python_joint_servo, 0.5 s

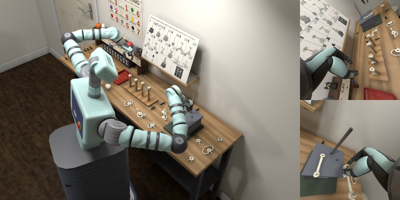R joints 77 52 -49 112 91 -119 120, 544 -129 200, 2 8 -100, 98 -20 0, 6, tips 12 25 105, 13 52 105, 6 37 57. L joints 95 123 -85 114 143 -63 -13, 404 425 250, 0 -1 -100, -82 57 0, 14, tips 13 -21 105, 13 -58 106, 6 -37 62. Torso joints 211. Base. Camera -156 -1137 1409, 31 66 -68, 91 -41 1
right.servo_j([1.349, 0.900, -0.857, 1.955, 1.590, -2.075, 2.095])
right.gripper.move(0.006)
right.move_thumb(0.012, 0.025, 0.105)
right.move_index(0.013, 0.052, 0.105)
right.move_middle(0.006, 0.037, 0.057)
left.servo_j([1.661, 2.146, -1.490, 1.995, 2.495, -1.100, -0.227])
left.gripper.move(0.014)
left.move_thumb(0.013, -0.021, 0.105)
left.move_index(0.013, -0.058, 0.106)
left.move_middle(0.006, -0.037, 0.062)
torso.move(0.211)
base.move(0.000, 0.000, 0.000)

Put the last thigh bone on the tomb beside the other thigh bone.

right.servo_j([1.388, 0.798, -0.973, 1.782, 1.542, -2.155, 2.237])
right.gripper.move(0.000)
right.move_thumb(0.012, 0.029, 0.104)
right.move_index(0.014, 0.047, 0.104)
left.servo_j([1.661, 2.145, -1.489, 1.995, 2.494, -1.099, -0.226])
left.move_middle(0.006, -0.037, 0.063)
